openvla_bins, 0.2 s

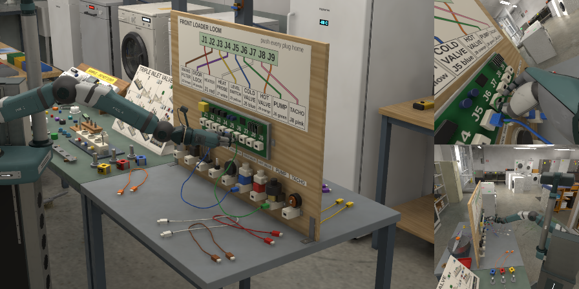R 47 -26 2310, 80 -4 59, 57 37 -74, 10, tips 15 31 123, 15 67 126, 6 44 73. Base. Camera 995, -1 -94 -33

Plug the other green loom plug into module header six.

128 128 128 128 128 128 63 128 123 128 128 130 128 128 128 128 128 128 128
